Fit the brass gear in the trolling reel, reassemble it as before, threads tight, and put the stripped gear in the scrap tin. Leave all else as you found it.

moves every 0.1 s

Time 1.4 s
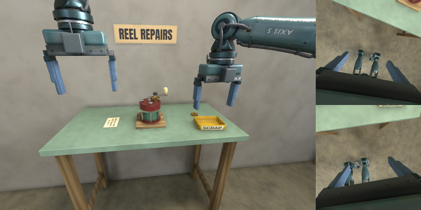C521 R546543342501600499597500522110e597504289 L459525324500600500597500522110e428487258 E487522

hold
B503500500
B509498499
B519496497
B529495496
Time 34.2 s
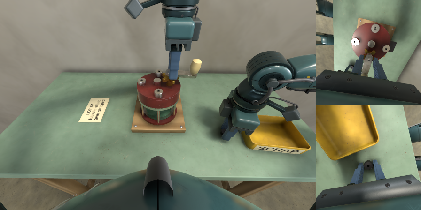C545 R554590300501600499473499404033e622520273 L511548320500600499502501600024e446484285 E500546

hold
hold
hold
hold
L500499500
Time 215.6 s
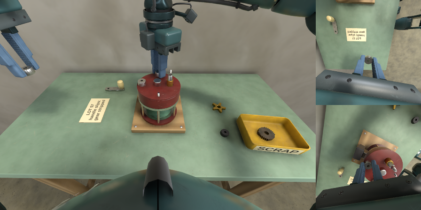C545 R502556332501600499551499414020e570507301 L431539308500600500479500402022e379509259 E500546

R500500500500559500500
R500500500500559500500
R500500500500558500500
R500500500500558500500e496486493
R500500500500559500500
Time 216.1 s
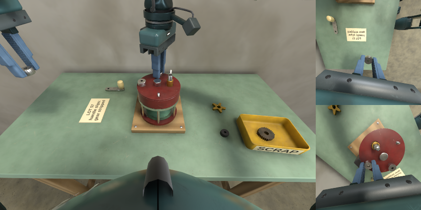C545 R502557332500600499446499416020e569500298 L431540308500600500479500402022e379509259 E500546

R500500500500559499500
R500500500500558499500
R500500500501558500500
R500500500501558500500e492485490
R500500500500559500500
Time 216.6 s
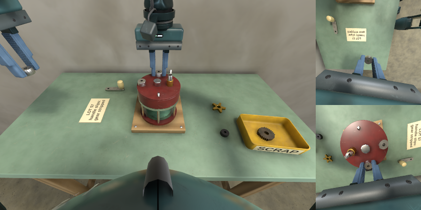C545 R502557332500600499400500501020e566493293 L431540308500600500479500402022e379509259 E500546

R500500500500559500500
R500500500500559499500
R500500500500558499500e487485488
R500500500500558500500
R500500500500558500500
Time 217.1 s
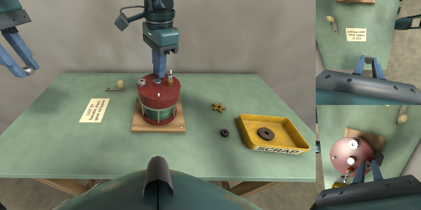C545 R502557332500600499467501594020e561486287 L431539308500600500479500402022e379509259 E500546

R500500500500558500500
R500500500500554500500
R500500500500534499500
hold
R500500500500502500500
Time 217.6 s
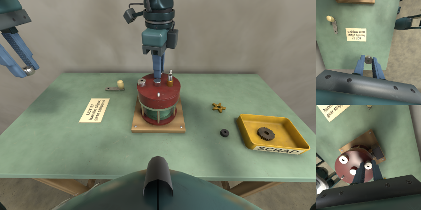C545 R502557332501600499529501596020e556481283 L431539308500600500479500402022e379509259 E500546

R500500500500500500500
R500500500500496500510
R500500500500476500500
R500500500500454500500
R500500500500445500500
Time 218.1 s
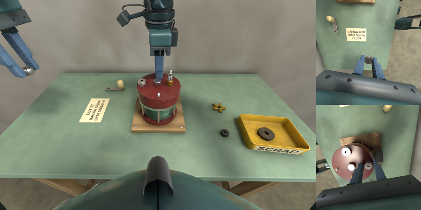C545 R502557332501600499483501599030e559484285 L431539308500600500479500402022e379509259 E500546

R500500500500443500500e511511511
R500500500500443500500
R500500500500444500500
R500500500500444500500
R500500500500443500500
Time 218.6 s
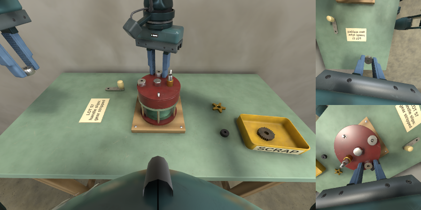C545 R502557332501600499405501532030e565491292 L431539308500600500479500402022e379509259 E500546

R500500500500443500500e506511508
R500501500500443500500
R500500500500443500500
R500500500500444500500
R500500500500444500500
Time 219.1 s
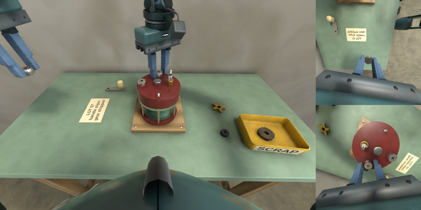C545 R502557332501600500421500439030e568498296 L431539308500600500479500402022e379509259 E500546

R500501500500443500500
R500501500500443500500e502510506
R500500500499443500500
R500499500500443500500
R500500500500447500500
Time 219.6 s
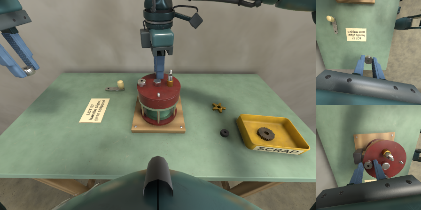C545 R502557332500600500526499404030e570505300 L431540308500600500479500402022e379509259 E500546

R500500500500468500500
R500500500500489500500
R500500500
hold
R500500500500504500482
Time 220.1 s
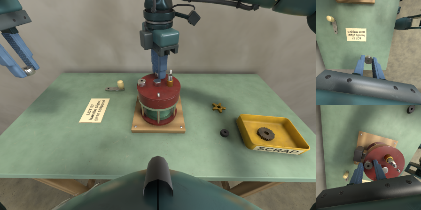C545 R502557332500600499544499410030e570506301 L431540308500600500479500402022e379509259 E500546

R500500500500524500500e498493497
R500500500500546500500
R500500500500555500500
R500500500500557500500
R500500500500557500500e496486493
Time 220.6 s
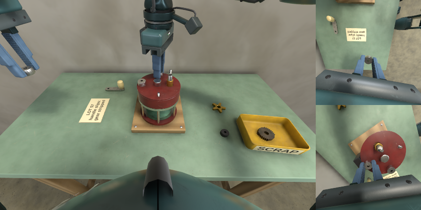C545 R502557332500600499457499410020e569502299 L431539308500600500479500402022e379509259 E500546

R500500500500557500500
R500500500500557499500
R500500500500557499500
R500500500500557500500e494486491
R500500500500557500500
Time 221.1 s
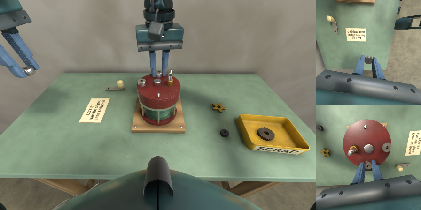C545 R502557332500600499400500496020e567495294 L431540308500600500479500402022e379509259 E500546

R500500500500557500500
R500500500500558499500
R500500500500558499500
R500500501501558500500e488484487
R500500500501558500500
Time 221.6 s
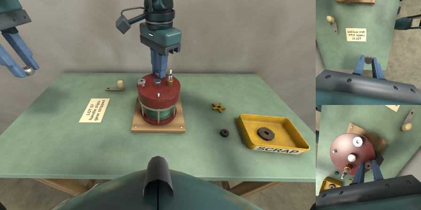C545 R502557332501600500449501586021e562487289 L431539308500600500479500402022e379509259 E500546

R500500500500554500500
R500499500500534500500
R500499500500513500500
hold
hold
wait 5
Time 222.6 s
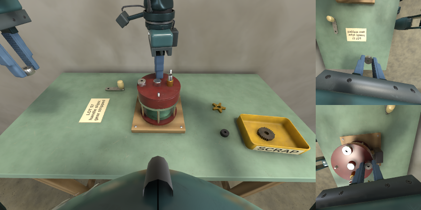C545 R502557332501600499488501599022e559484286 L431539308500600500479500402022e379509259 E500546

R500499500500515500500
R500499500500528500500
R500499500500521500500
R500499501500508500500
R500499501500501500500
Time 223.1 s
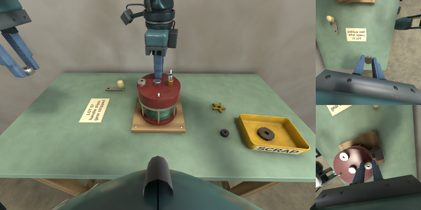C545 R502557332501600499516501599021e557482284 L431539308500600500479500402022e379509259 E500546

hold
R500499500500499500510
hold
hold
hold
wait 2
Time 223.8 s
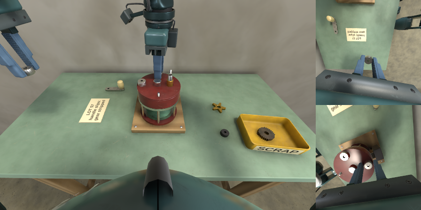C545 R502556332501600499516501599031e557482284 L431539308500600500479500402022e379509259 E500546

R500498500 L502500500
R500487500 L516500500
R502474500500498500500 L533500500
R509466500500488500500 L549501500
R517465499500475500500 L559502500e532475526
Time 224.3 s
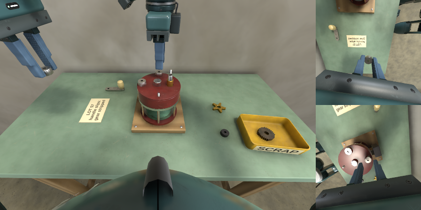C545 R504547332501600499508501600031e559481282 L444540308499600500479500402022e385503265 E500546

R530470498500461500500 L563502500e538474527
R540479497500451500500 L564503500e542476527
R546490497499447500500 L564504501500501499500
R547499498499446500500 L563505501
R547508498500445500500e546516497 L563508501
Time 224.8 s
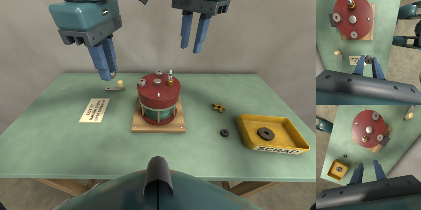C545 R525537331501600499427501569031e581484281 L478542308499600499478499402022e409491280 E500546

R545514497500446500500e543519496 L561511500
R542520497500446500500e541523497 L550514500
R539527498500445500500e538526497 L536518501
R534533498500446499500 L519517501
R530536498500446499500 L506514500
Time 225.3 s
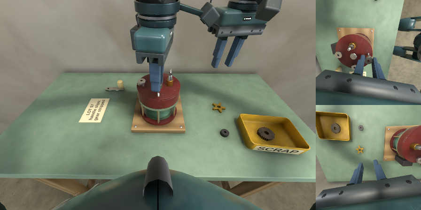C545 R548550329501600499404500472031e603497279 L502550308500600499478499402022e429490289 E500546

R524540498500446500500 L500508500
R520543499500446500500e520527499
R514545499500446500500e515525501
R509544499499447500500e511524503
R505538500500456500500e506519504
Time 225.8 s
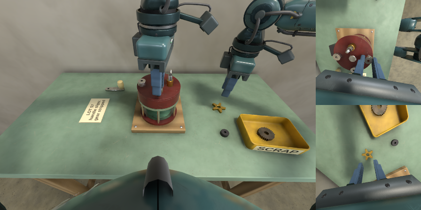C545 R557571328500600499464499407031e614512280 L502552308500600500478500402022e429491289 E500546

R503530500500468500500
R501520499500482500500
R500512500
R500505500
hold
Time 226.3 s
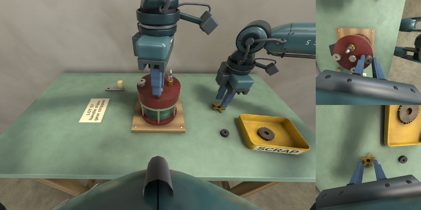C545 R558584328500600499504499400031e615517281 L502552308500600500478500402022e429491289 E500546

hold
L500504500
L500507500
L500505500
hold
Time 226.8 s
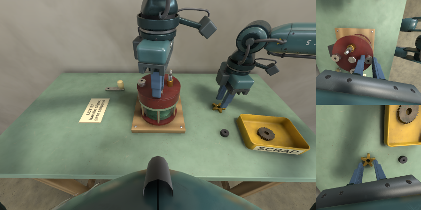C545 R558584328500600499504499400031e615517281 L502554308500600500478500402022e429491290 E500546

hold
R500500500500500500529 L500503500
L500505500500504500500
L500503500500525500500
L500501500500547500500
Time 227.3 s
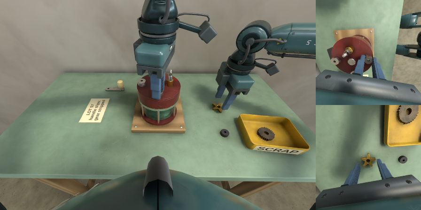C545 R558583328500600499504499400054e615517281 L502555308500600500463500407021e429493291 E500546

L500501500500557500500
R500502500 L500501500500558500500
R500510499500499500500 L500501500500558500500
R500519498500498500500 L500501500500558500500
R500518498500498500500 L500501500500559500500e499514508
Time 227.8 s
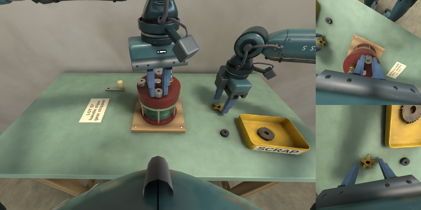C545 R558588328500600499505499400060e615519281 L502555309500600500400500490021e428503297 E500546

R500511499 L500501500500559500500
R500504500 L500501500500558500500
L500501500500558500500
L500501500500559500500
L500501500500559500500
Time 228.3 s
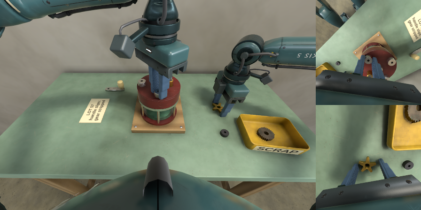C545 R558591327500600499506499400060e615520282 L502555308500600500448500585021e428511301 E500546

L500501500500558500500
L500501500500558500500e501511504
L500501500500559500500e500504501
L500501500500559500500e499499499
L500501500500558500500
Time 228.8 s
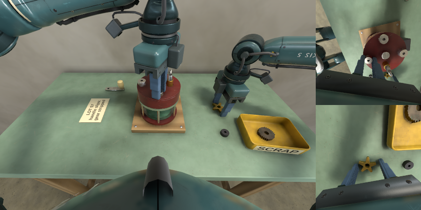C545 R558591328501600499506499400060e615520281 L502555308500600500553500585021e429515303 E500546

L500501500500558500500e500500500
L500501500500558500500e499499500
R500501500 L500500501500559500500e499497499
L500500501500559500500e499498499
L500500501500558500500
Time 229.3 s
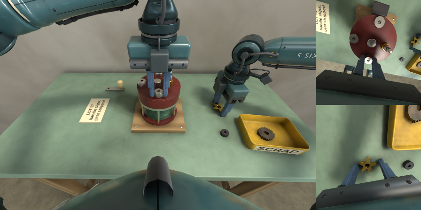C545 R558591328500600499506499400060e615520282 L502555308500600500599500490021e428515303 E500546

L500500501500558500500e500500500
L500500501500558500500
L500500501501559500500e501506502
L500500501500555500500
L501500501500534500500
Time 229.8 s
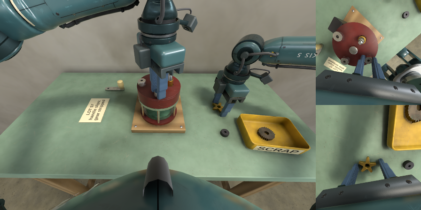C545 R558591328501600499506499400060e615520282 L502555308500600500537500407021e429518304 E500546

hold
hold
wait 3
R500501501
hold
R500501500
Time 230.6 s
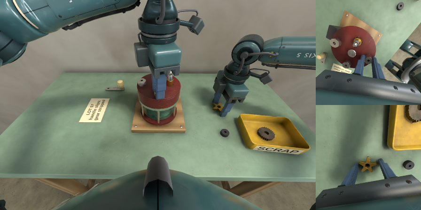C545 R558591328501600499506499400060e615520282 L502555308500600500528500404021e429518304 E500546

hold
hold
R500500500500500500460 L501500501500475499510
R500500500500500500460 L501500501500451500509e497488496
R500500500500500500460 L500500500500442500500
R500501500500500500460 L500500499500441500500
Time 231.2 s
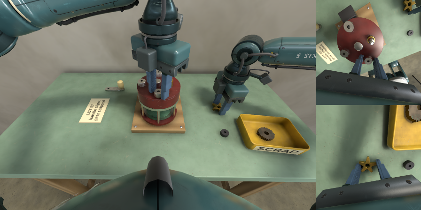C545 R558591328500600499506499400044e615520282 L502556309500600500576500435030e429515303 E500546

R500501500500500500490 L500500500500441500500
R500500500500500500490 L500500501500441500500e498484493
R500500500500500500490 L500500500500442500500
L500499500500442500500
R500495500 L500500500500441500500
